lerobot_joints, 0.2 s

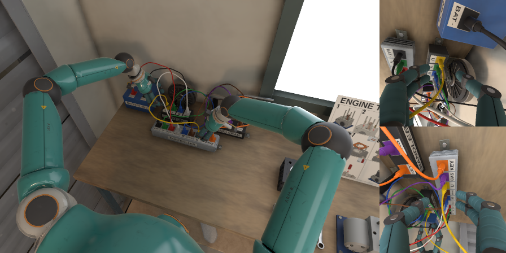R joints 132 45 -114 91 120 -34 -121, 574 26 918, 21 43 -88, -98 6 -20, 50, tips 0 -35 146, 12 33 147, -12 33 147. L joints 120 67 -111 71 -46 50 24, 670 254 918, 28 -37 -89, 95 25 19, 50, tips 0 34 146, 12 -32 147, -12 -32 146. Torso joints 417. Base. Camera 5 -138 1685, 57 22 -79, 34 -94 -2
{"right_j1.pos": 132.3, "right_j2.pos": 44.8, "right_j3.pos": -114.1, "right_j4.pos": 90.6, "right_j5.pos": 120.0, "right_j6.pos": -34.1, "right_j7.pos": -120.7, "right_grip.pos": 40, "right_thumb_x.pos": 0.0, "right_thumb_y.pos": -34.7, "right_thumb_z.pos": 145.6, "right_index_x.pos": 11.5, "right_index_y.pos": 32.8, "right_index_z.pos": 146.5, "right_middle_x.pos": -11.5, "right_middle_y.pos": 32.8, "right_middle_z.pos": 147.0, "left_j1.pos": 119.7, "left_j2.pos": 66.8, "left_j3.pos": -110.8, "left_j4.pos": 70.5, "left_j5.pos": -46.0, "left_j6.pos": 49.5, "left_j7.pos": 24.4, "left_grip.pos": 39, "left_thumb_x.pos": 0.0, "left_thumb_y.pos": 34.3, "left_thumb_z.pos": 145.8, "left_index_x.pos": 11.5, "left_index_y.pos": -32.5, "left_index_z.pos": 146.8, "left_middle_x.pos": -11.5, "left_middle_y.pos": -32.5, "left_middle_z.pos": 146.4, "t1.pos": 417.1, "forward.pos": 0.0, "left.pos": 0.0, "turn_left.pos": 0.0}

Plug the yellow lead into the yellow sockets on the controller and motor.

{"right_j1.pos": 138.6, "right_j2.pos": 50.0, "right_j3.pos": -115.8, "right_j4.pos": 95.9, "right_j5.pos": 122.3, "right_j6.pos": -38.6, "right_j7.pos": -118.8, "right_grip.pos": 48, "right_thumb_x.pos": 0.0, "right_thumb_y.pos": -39.3, "right_thumb_z.pos": 145.4, "right_index_x.pos": 11.5, "right_index_y.pos": 38.0, "right_index_z.pos": 146.3, "right_middle_x.pos": -11.5, "right_middle_y.pos": 38.0, "right_middle_z.pos": 146.8, "left_j1.pos": 126.2, "left_j2.pos": 67.5, "left_j3.pos": -113.4, "left_j4.pos": 70.0, "left_j5.pos": -48.4, "left_j6.pos": 59.1, "left_j7.pos": 27.7, "left_grip.pos": 47, "left_thumb_x.pos": 0.0, "left_thumb_y.pos": 39.1, "left_thumb_z.pos": 145.6, "left_index_x.pos": 11.5, "left_index_y.pos": -37.9, "left_index_z.pos": 146.6, "left_middle_x.pos": -11.5, "left_middle_y.pos": -37.7, "left_middle_z.pos": 146.2, "t1.pos": 415.5, "forward.pos": -0.1, "left.pos": 0.0, "turn_left.pos": 0.0}
